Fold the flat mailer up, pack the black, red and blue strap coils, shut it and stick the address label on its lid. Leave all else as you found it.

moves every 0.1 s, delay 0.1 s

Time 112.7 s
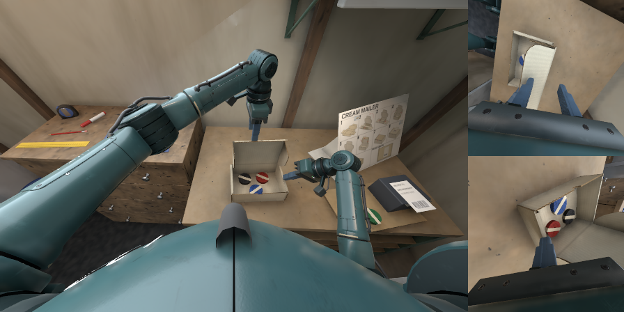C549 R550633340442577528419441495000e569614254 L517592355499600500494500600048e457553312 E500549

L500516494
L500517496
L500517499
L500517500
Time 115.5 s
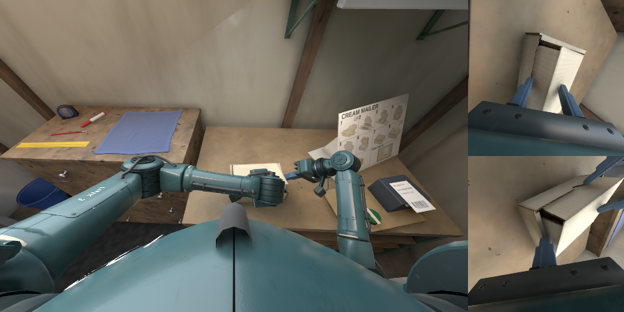C549 R550633340442577528419441495000e569614253 L519630324496583556495444583052e446581303 E500549

L500520494
L500521497e501506497
L499518499
L499513500
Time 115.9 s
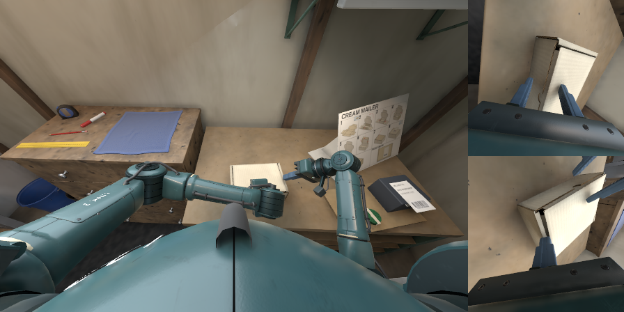C549 R550633340442577528419441495000e569614254 L519637322495583556495444583052e447583301 E500549

L500507500
L499507500
hold
hold
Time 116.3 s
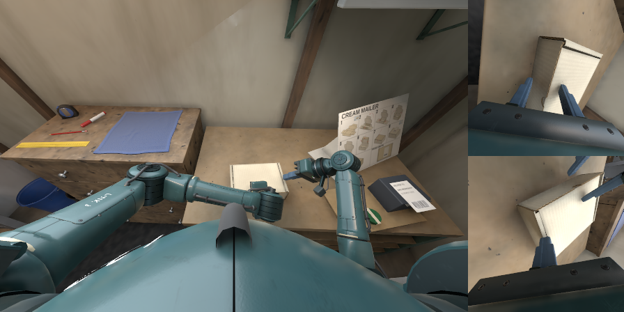C548 R550633340443577528419442495000e569614254 L519638322495582557495443582053e447584301 E500549

R503497491498504500500 L500491500
R506489484498507501500 L500478499
R505488488499506501500e510500486 L501478500
Re522495491 L500490499
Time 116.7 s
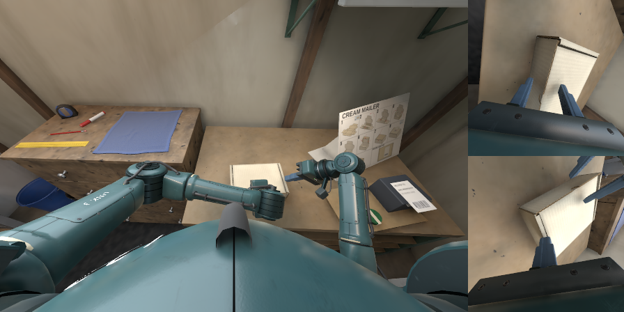C549 R551630336443577531420440501000e570615248 L519633321495583556495444583052e447581302 E500549

Re528493494
Re529492495
R499499496500503502500e526493489 L499496506498500498460
R496498487498512505500e510499475 L494484521494500495460
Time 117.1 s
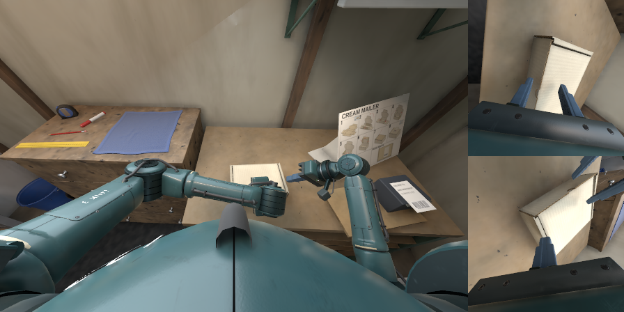C549 R551630335444577531420440502000e581612246 L519632321495583555495444583052e446581303 E500549

R491497479497520508500e490506462 L489479538490501492460
R488498476496524509500 L484486551487501490460
R488499476496525509500 L482496558485501488467
R489500477496524509500 L481501561484501487500
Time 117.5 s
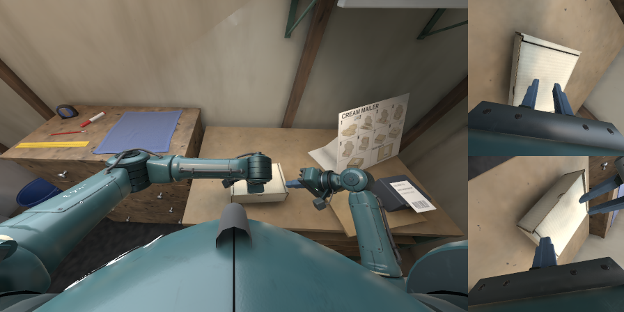C549 R547629327446572543431432526000e574614229 L514626338505591542491459591020e434575306 E500549

R488503477496524509500 L482506559485501488500
R486509478496524509500 L484518548487501490500
R485518482497521508500 L489530534491501492500
R486527491498512504500 L494538515496501496500
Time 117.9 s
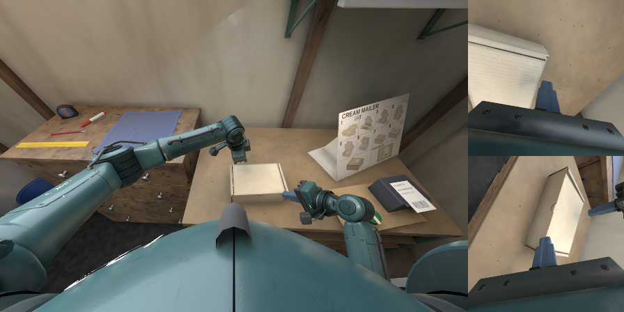C549 R542631317453568557455426550000e557613211 L507630361521596521488481597000e434575306 E500549

R493529502499505502500 L494534498
R508518514 L487520484
R519506522 L480506478e468504492
R521500526 L479500474
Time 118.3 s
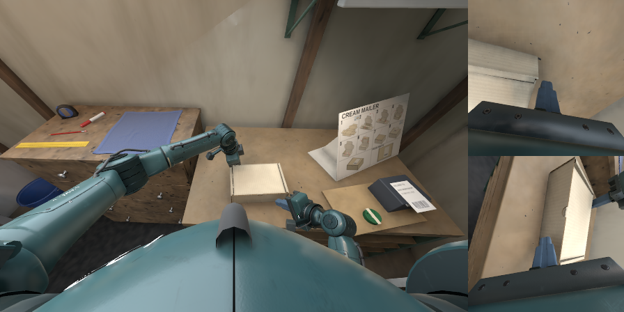C549 R542640320456567560461425554000e556613214 L503641359523595519488483598000e428579303 E500549

R519500528 L483501470
R516500533 L486501465
R511500538 L489503460
R506501540 L494504458
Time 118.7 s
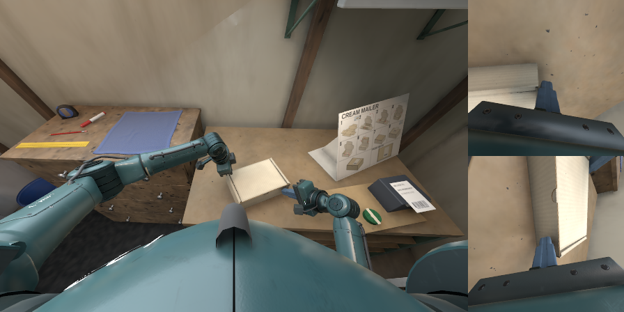C549 R549640333456567560461426554000e561616228 L496640347523595520488482598000e416581298 E500549

R500501540e499502541 L501503458
R494500539 L508502460
R489500536 L512501463
R485501532 L514501468
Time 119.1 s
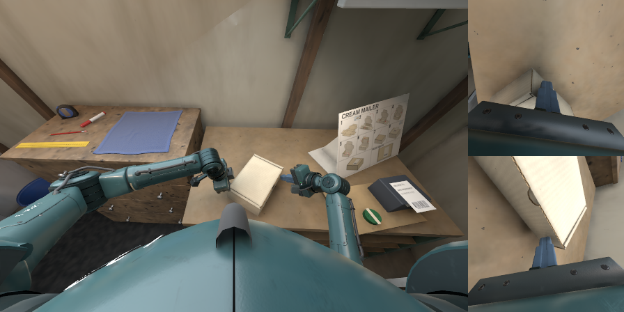C549 R549640349456567560461426555000e561617244 L496641330523595520488483598000e412584294 E500549

R485500526 L515501474
R487500518 L514501482
R494496508 L508496491
R504485496501501501500 L499487502499501500500
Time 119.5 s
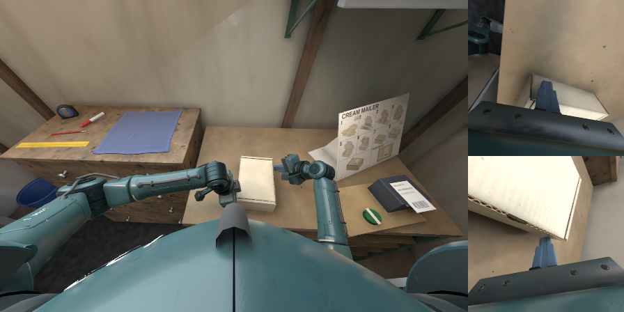C549 R544640359456567560461426555000e559616252 L502641320523595520488483598000e415586293 E500549

R516474483504503502536 L492477514498501497500
R526469470509506505500 L489470525497501493500
R532469461514510507500 L490467532495502488500
R534471457516512509500 L493468536494503485500
